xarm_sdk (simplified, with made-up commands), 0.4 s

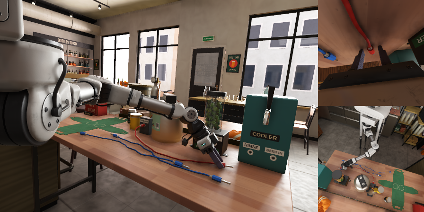R 853 -72 19, 29 -55 -78, 89 45 1, 40. Camera 202 -344 327, 71 69 -15, 70 -71 6
arm.set_servo_cartesian([852.5, -72.0, 18.6, 179.0, 38.8, 116.2])
arm.set_gripper_position(312)

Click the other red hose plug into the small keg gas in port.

arm.set_servo_cartesian([852.5, -71.9, 18.4, 179.0, 38.8, 116.2])
arm.set_gripper_position(3)
